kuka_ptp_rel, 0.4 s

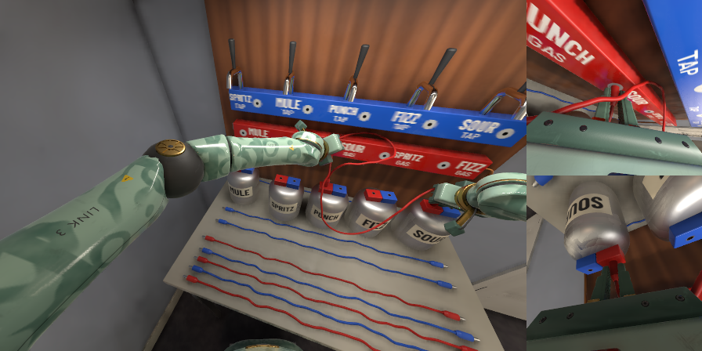R joints 67 91 -81 113 62 -62 88, 451 -532 193, 55 -30 -78, 49 87 1, 14. L joints 91 -14 -104 53 50 -30 -65, 615 -235 270, 64 -62 -46, -24 -72 65, 14. Torso joints 373. Base. Camera 132 1 614, 72 -1 -69, -2 -100 0

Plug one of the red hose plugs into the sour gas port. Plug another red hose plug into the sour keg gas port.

R: PTP_REL {A1 0.75, A2 1.34, A3 1.27, A4 1.97, A5 1.89, A6 -2.06, A7 -0.13}
R: GRIP(0.3)
L: PTP_REL {A1 0.45, A2 3.45, A3 1.76, A4 7.64, A5 -3.17, A6 -4.36, A7 4.74}
L: GRIP(0.0)
SET_base({forward 0.3, left -0.2, turn_left -0.02})
